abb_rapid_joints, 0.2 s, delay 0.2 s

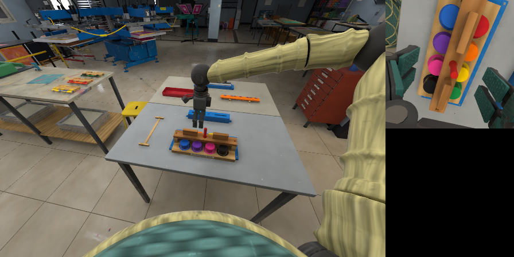R joints 124 35 59 113 112 71 -9, 666 -83 235, 1 0 -100, 97 -25 1, 91. Torso joints 687. Base. Head -4 43. Camera 133 -7 680, 72 -6 -69, -8 -100 0
MoveAbsJ [123.7,34.7,59.2,112.6,112.2,71.0,-8.7], vmax, fine, tool0;
g_MoveTo 91.4;
Set_torso [686.8];
Set_base [0.0,0.0,0.0];
Set_head [-4.4,43.4];

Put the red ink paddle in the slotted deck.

MoveAbsJ [124.7,31.4,61.0,112.2,114.4,71.5,-6.2], vmax, fine, tool0;
g_MoveTo 111.7;
